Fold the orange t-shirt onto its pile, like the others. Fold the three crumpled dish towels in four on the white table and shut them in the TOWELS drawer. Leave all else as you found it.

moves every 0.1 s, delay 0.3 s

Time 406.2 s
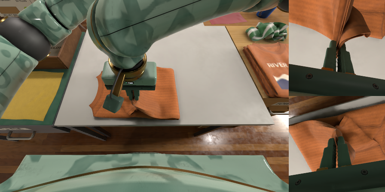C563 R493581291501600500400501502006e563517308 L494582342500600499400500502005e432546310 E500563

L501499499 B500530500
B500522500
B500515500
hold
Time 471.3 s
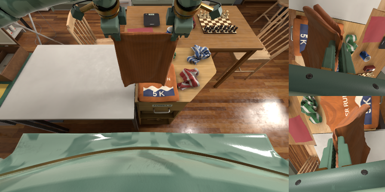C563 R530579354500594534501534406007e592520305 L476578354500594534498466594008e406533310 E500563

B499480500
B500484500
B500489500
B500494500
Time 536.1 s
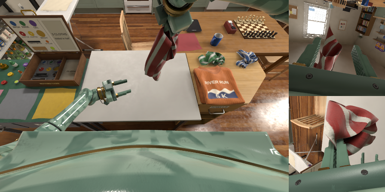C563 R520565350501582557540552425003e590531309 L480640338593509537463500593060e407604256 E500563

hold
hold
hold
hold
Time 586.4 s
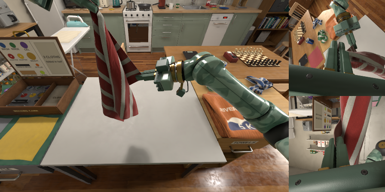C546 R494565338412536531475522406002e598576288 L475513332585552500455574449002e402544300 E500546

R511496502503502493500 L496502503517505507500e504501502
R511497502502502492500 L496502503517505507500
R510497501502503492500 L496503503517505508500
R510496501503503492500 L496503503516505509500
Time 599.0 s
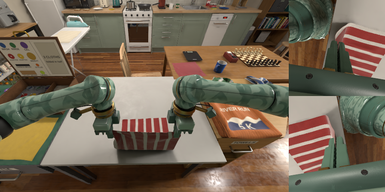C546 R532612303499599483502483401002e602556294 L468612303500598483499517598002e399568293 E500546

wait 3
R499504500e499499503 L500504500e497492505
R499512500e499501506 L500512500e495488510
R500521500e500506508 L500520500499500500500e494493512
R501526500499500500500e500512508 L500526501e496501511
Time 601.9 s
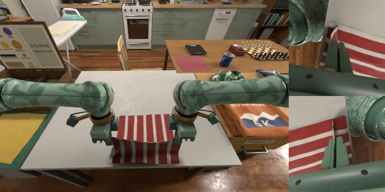C546 R532612298499598479502479402002e601545295 L468612296499598480498520598002e397547295 E500546

R500504521494499500500 L500504519494498500500
R500505520494499501500 L500505519494499501500
R500506520494499501500 L500506519495500501500
R501508520495500500500 L500508519495500500500
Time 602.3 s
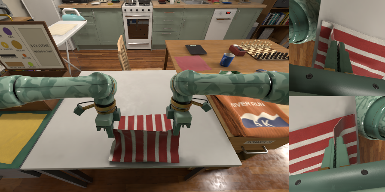C546 R532613307500595470504470405002e597546297 L468613304500596470496530595002e400548297 E500546

R500510519496500500500 L500510519495500500500
R500512518496500500500 L500512518495500500500
R501514518495500500500 L500513518496500500500
R500514518495500500500 L500514518496500500500
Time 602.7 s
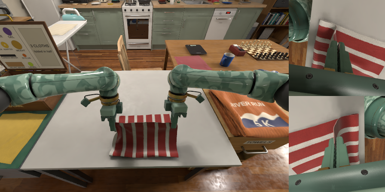C546 R532616316499592462505462408002e592549299 L468616313499593462495538593002e406550300 E500546

R500515517495500500500 L500514517495500500500
R500515516495500500500 L500515517495500500500
R500516515495500500500 L500515516495499500500
R500514513496500500500 L500513513496500501500
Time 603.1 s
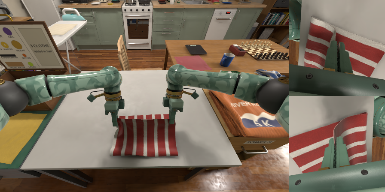C546 R533622324499589455505455411002e584553301 L469622321499590456496544590002e413554302 E500546

R500511509497500500500 L500510509497500501500
R501506505 L500506504498500500500
R500502501 L500502501
hold
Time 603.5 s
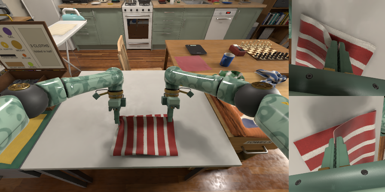C546 R533628330499585448505448415002e573558303 L469628327499586449495551586002e423559304 E500546

R500499499499500500500
hold
hold
hold
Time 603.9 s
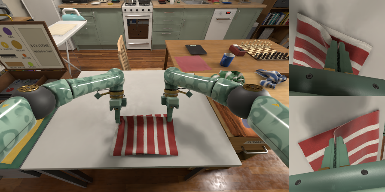C546 R533630332499585447505447415002e570560303 L469630329499585447495553585002e426560304 E500546

hold
hold
L500499499
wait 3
R500501501 L500500501
R500502504 L500502503
R500503506 L500504504
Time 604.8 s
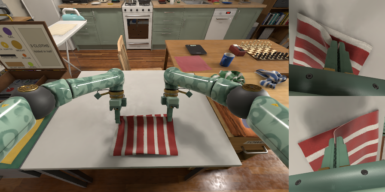C546 R533630332499584446505447416002e570560303 L469630329499585447495553585002e426560304 E500546

R500504508501500500500 L499505505
R500505509 L500505506
R500505508 L500504506500500501500
R500504506 L500503504
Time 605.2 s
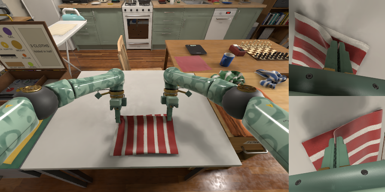C546 R533631334499584446505446416002e567561303 L469631330499585447495553585002e427560304 E500546

R501503504 L500502503
hold
L500500500
R500499499
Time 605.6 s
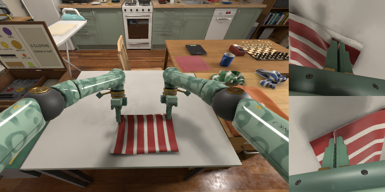C546 R533633337499585447505447415002e560562303 L469633332499585447495553585002e431562304 E500546

hold
hold
R500499499500500500514 L500499500499500500514
hold
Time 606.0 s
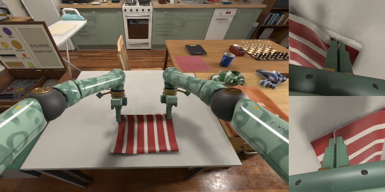C546 R533633337499585447505447415002e559563303 L469633333499585447495553585002e432562304 E500546

hold
L500500499
R500500501 L500500500501500500500
R500499504504500499500e506501500 L500499503504500500500
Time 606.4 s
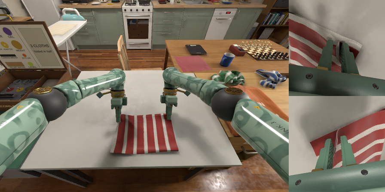C546 R533633337499585447505447415016e559562303 L469633333498584447495553584016e433562304 E500546

R500497508508500499504e517498501 L500497508508501500504
R500496513512500500500e522494502 L501496513512501499500
R500497517515500500500 L500497517515500499500
R500498521516500500500 L499498520516500500500
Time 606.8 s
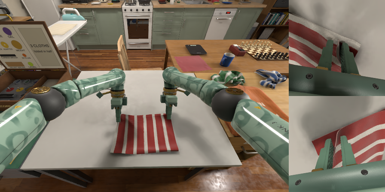C546 R533633339500587450505450413016e560563303 L469633334498586450495550586016e432562304 E500546

R501499524516500500500 L499499522516500500500
R502499522516500500500 L500499521516500500500
R502498517516501500505 L498498518515500500505
R505494510513506499500 L495494512513497500500
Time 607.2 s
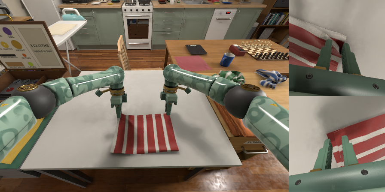C546 R533632346500595469505469405020e568560303 L469632341499595469496531595020e426559304 E500546

R509489504510512499505 L492489507510495500505
R513484501508514499500 L488484504509494500500
R515480501507514499500 L486481502508494500500
R514480499505515499500 L485481501506493500500
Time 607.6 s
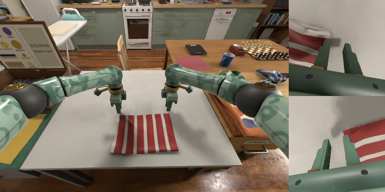C546 R535630353500599489499489401029e575558303 L468630348500599489493511599029e420558303 E500546

R513482497504515500503 L486483499503492500503
R512485494501516500500 L486484496501492500500
R512485491500516500500 L487485493500491500500
R511485486499516500500e517484494 L487485490500491500500
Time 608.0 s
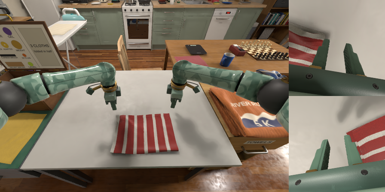C546 R540623353500600499477499403032e586553301 L462623350500600499483501599032e411553301 E500546

R512485483500516500500 L486485488500491500500
R512485480500516500500 L486485485500491500500
R511486477499516500503 L486486483500490500503
R511487474499516500500 L486487480500491500500
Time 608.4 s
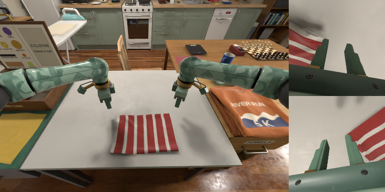C546 R545617348500600500455500411032e594547298 L456617347500600500471500596032e404549299 E500546

R511487474499515500500 L486488479499491500500
R509490477499512500500 L489491482499493500500
R506493483499509500500 L492493487500495500500
R503496491 L496497493
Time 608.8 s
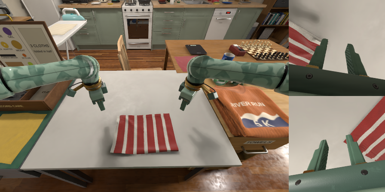C546 R550611338500600500436500424035e603541294 L450611339500600500458500591035e395545294 E500546

hold
L500499500499500500500
hold
L500499499
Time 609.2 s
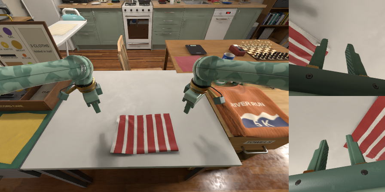C546 R552609333500600500428500431035e608538290 L447609335500600500453500588035e390543291 E500546

R500500499 L501500499
R499500495500502500500 L506499501500504500500
R498499490500504500500 L512499502500509500500
R497498485500506500500 L519498503500513500500
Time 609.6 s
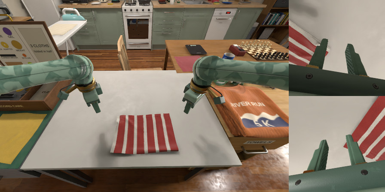C546 R552609333500600499428499431035e608538290 L447609335500600499453501588035e390542291 E500546

R496498481500507500500 L523498504500516500500e517499512
R495499480500507501500 L526498505500518500500
R496499480500507501500 L526499505500519500500
R496499481500508501500 L525499504500519500500
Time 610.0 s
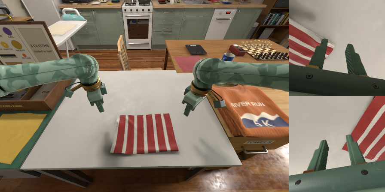C546 R551609328500600499423500436035e609538289 L453609336500600499465501594035e394543293 E500546

R495498482500508501500 L524498504501518500500
R495498483500508500500 L525498504501518500500
R495499484499507500500 L525499504500518500500
R495499485499507501500 L524499503500518500500
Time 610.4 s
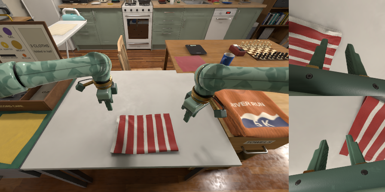C546 R549608320499600500417499445035e611537287 L464608338500600499492501600035e402543298 E500546

R495499485500508501500 L523499503500518500500
R495499486500508501500 L524498502501518500500
R495499488500507501500 L523499501501518500500
R495499490500507501500 L523500501500518500500
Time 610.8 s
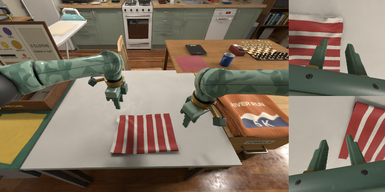C546 R547608313498600500411498454035e612535286 L474608340500600499519501598035e411545302 E500546

R495500491500508500500 L523500501500518500500
R495500492499507500500 L523499500500518500500
R494500493499506501500 L522499499500518501500
R494499493500505501500 L522499499500518501500
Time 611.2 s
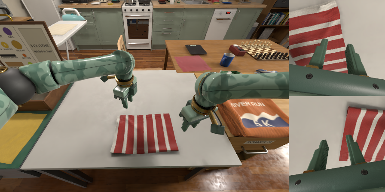C546 R545608309497600500407497465035e612535286 L484608340500600499544501590035e419547305 E500546

R495499493500505500500 L523499499500519501500
R495499494500505500500 L522499499499518501500
R494500494500505500500 L522500499499518501500
R494500494500505501500 L521500500500518501500
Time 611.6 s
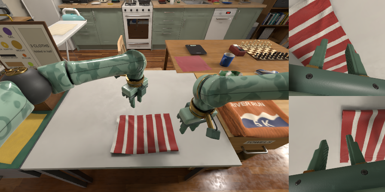C546 R542608306497600500404497473035e611534287 L493608340499600499567501575035e428548307 E500546

R494500495499505501500 L521499500500518501500
R494499495499505501500 L521499499500518501500
R494499496500505500500 L522500499500518501500
R494500496500505500500 L521500499500518501500
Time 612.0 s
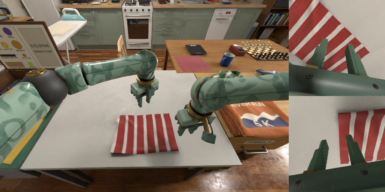C546 R540608304496600500402496480035e610534288 L503608340497600499584503554035e438550307 E500546

R494500497500505500500 L520499499500518501500
R494499497500506501500 L520499499500518501500
R494499498500505501500 L519499499499518501500
R495500499500504500500 L515499500500514501500
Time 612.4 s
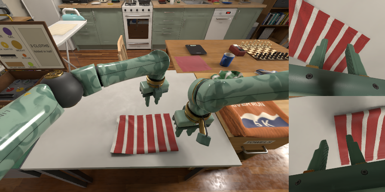C546 R537608302496600500401496488035e608533290 L512608340496600499595504530035e448551306 E500546

R496500499500503500500 L510500500500510500500
L505500500500505500500
L502499499
hold
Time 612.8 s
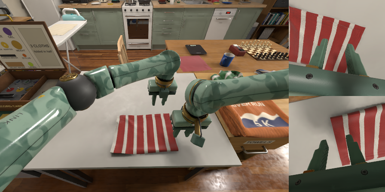C546 R535608302496600500400496495035e606533291 L519608339494600500600506507035e457551305 E500546

hold
R500500500 L499500500
R500505500499500500500e500503502 L500506500e499509502
R500514500e499510505 L500515500e498522504
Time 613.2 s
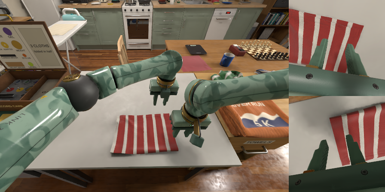C546 R535608302495600500400495495035e606533291 L520608339494600500600506504035e459551304 E500546

R500522500e499518507 L500524500499500500500e498532506
R500526501e500522508 L500527501e497534507
R500526500e500523509 L500526500e497532508
R500524499e500521509 L500524499e496528509
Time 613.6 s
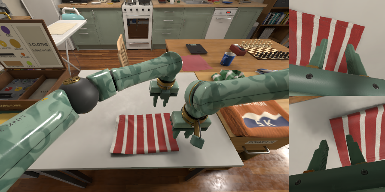C546 R535608300495600499400495495035e606531291 L520609338495600500600505505035e459552303 E500546

R500520499e500518508 L500520499e495524510
R500513499e500514507 L500513499501500500500e494519511
Re500506504 L500504499e496509508
R500499499501500500500
